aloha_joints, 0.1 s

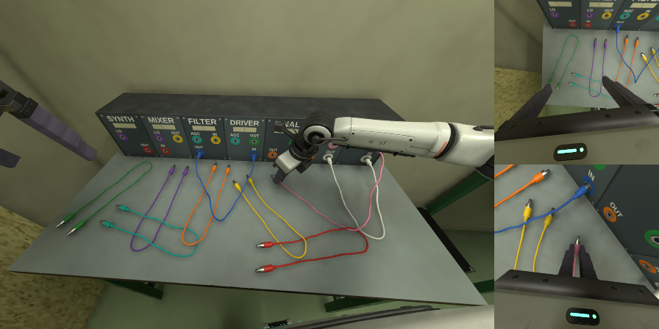R joints 86 47 -95 106 -103 68 -152, 510 -173 18, 25 15 -96, 54 -84 1, 13. L joints 102 68 -67 114 96 -107 46, 431 331 260, 29 0 -96, 0 -100 0, 128. Torso joints 358. Base. Head -8 45. Camera 151 -11 470, 70 -9 -71, -13 -99 0
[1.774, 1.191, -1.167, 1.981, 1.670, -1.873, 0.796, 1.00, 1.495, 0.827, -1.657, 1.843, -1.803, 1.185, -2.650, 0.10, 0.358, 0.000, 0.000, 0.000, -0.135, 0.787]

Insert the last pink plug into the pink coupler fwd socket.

[1.774, 1.192, -1.167, 1.982, 1.670, -1.872, 0.796, 1.00, 1.519, 0.834, -1.642, 1.853, -1.779, 1.214, -2.649, 0.00, 0.358, 0.000, 0.000, 0.000, -0.135, 0.787]
